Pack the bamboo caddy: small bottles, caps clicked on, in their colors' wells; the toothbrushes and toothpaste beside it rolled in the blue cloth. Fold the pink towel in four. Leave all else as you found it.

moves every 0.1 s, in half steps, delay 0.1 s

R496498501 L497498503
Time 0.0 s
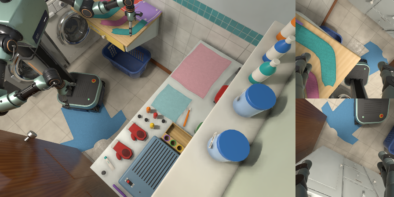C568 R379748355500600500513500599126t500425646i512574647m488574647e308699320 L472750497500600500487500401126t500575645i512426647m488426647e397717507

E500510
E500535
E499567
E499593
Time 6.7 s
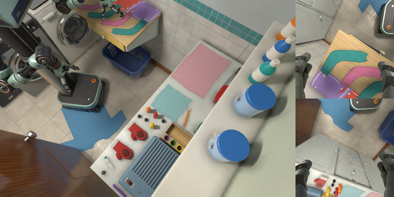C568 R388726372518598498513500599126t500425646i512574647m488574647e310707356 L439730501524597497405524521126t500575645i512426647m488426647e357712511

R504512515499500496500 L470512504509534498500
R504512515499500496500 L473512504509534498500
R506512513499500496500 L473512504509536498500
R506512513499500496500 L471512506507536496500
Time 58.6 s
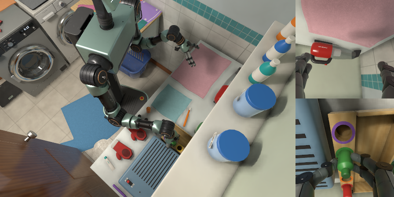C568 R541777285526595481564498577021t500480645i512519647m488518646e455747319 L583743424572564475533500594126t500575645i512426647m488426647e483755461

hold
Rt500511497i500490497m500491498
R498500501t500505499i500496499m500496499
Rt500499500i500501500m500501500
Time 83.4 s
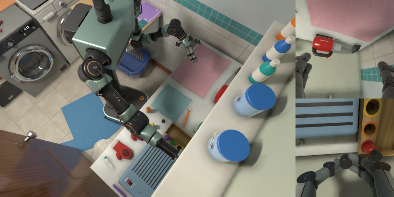C568 R559764246517598494562494578013t500484645i512515646m488515646e486703300 L582729424572564475533500594126t500575645i512426647m488426647e484744460

R497460503e504454501 L498462501e500460500
R497468503e505454502 L498470501e492460501
R499482503e505468502 L499484503e494474502
hold
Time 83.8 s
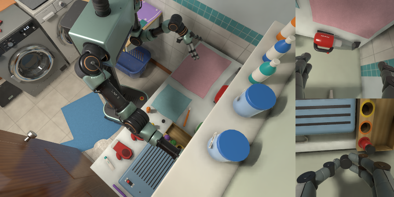C568 R559756246517598494562494578013t500484645i512515646m488515646e487693300 L583722424572564475533500594126t500575645i512426647m488426647e483735460

hold
hold
hold
R486498520501500502500
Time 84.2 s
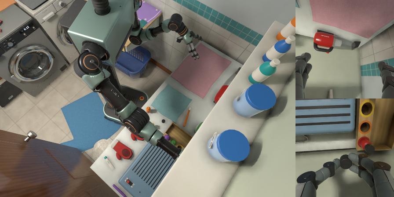C568 R559756246517598494562494578013t500484645i512515646m488515646e487692300 L583722424572564475533500594126t500575645i512426647m488426647e483734461

R474500539501500504500
R465504557505502507500
R461506569505502509500
R460510578505500507500
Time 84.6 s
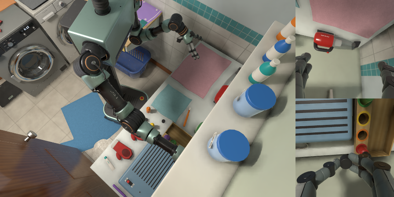C568 R555757253514599495563495577013t500484645i512515646m488515646e481701302 L583721424572564475533500594126t500575645i512426647m488426647e483734461

R460512584505500507500
R459512589
R462512590
R470512576
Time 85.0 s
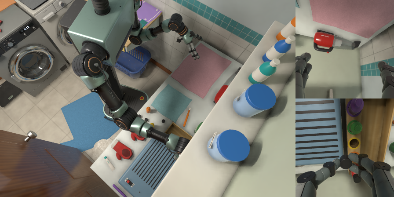C568 R546759271510599497564496577013t500484645i512515646m488515646e471714309 L583721424572564475533500594126t500575645i512426647m488426647e483734461

R478516559
R489520534
R494522519
R496514508
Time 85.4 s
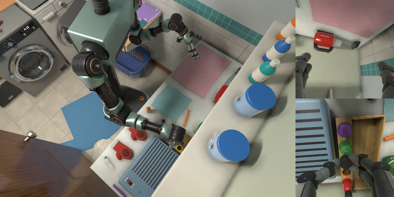C568 R542763283510599497564496577013t500484645i512515646m488515646e464721315 L582721425572564475533500594126t500575645i512426647m488426647e483734461

hold
R498498501
hold
R499498503
R499500503
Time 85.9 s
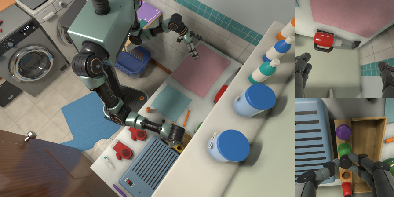C568 R541765284509600497564496577013t500484645i512515646m488515646e464722316 L583721425572564475533500594126t500575645i512426647m488426647e483734461

R499504503
R499506503
R499506503
R499506503
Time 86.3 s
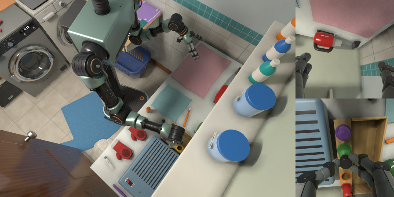C568 R541767284509600498564496577013t500484645i512515646m488515646e464722317 L583721425572564475533500594126t500575645i512426647m488426647e483734461

R498506501
R498508501
R498510501
R500496500
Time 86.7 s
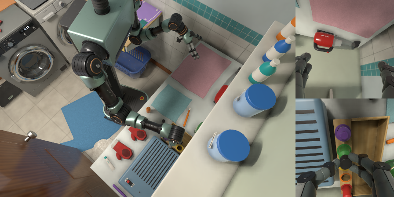C568 R541768285509600498564496577013t500484645i512515646m488515646e464722317 L582721425572564475533500594126t500575645i512426647m488426647e483734461

R500488500
hold
hold
hold
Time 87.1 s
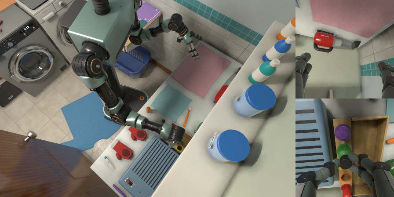C568 R542768285509600498564496577013t500484645i512515646m488515646e464722317 L583721424572564475533500594126t500575645i512426647m488426647e483734461

hold
R498498501
hold
R496496499
hold
R496498501
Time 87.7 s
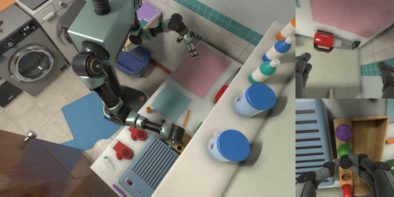C568 R541767284509600497564496577013t500484645i512515646m488515646e464722317 L583721425572564475533500594126t500575645i512426647m488426647e483734461

R499502503
R499506503
R498506501
R498506501
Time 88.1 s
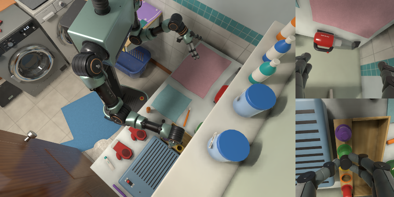C568 R541769284509600498564496577013t500484645i512515646m488515646e463722317 L583721425572564475533500594126t500575645i512426647m488426647e483734461

R498506501
R499506503
R499506503
R498508501
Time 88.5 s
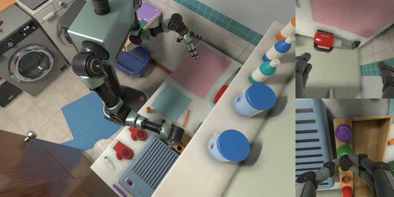C568 R541770284510600497564496577013t500484645i512515646m488515646e463723317 L583721425572564475533500594126t500575645i512426647m488426647e483734461

R498498501
hold
hold
hold
